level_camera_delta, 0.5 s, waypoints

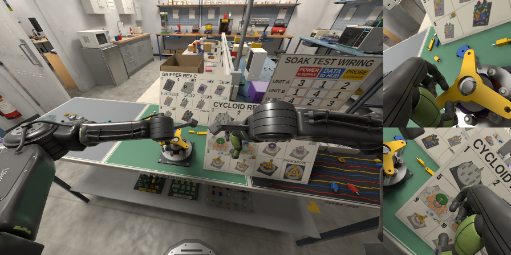R 131 345 286, 0 100 -1, -5 1 100, 26, tips 17 19 106, 16 75 108, 6 44 75, -10 40 66, -21 39 60. L -109 426 387, -2 100 9, 34 9 -94, 11, tips 16 -27 108, 18 -62 111, 6 -45 63, -10 -43 56, -22 -42 51. Base. Head 0 41. Camera 1398, 0 66 75, 100 0 0

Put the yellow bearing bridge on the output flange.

R500500500500500500499t500500500i500500500m500500499r500500500l500500500 L501505500500500500489t501485490i505522484m500500500r500500500l500500500 B500500500 E501500
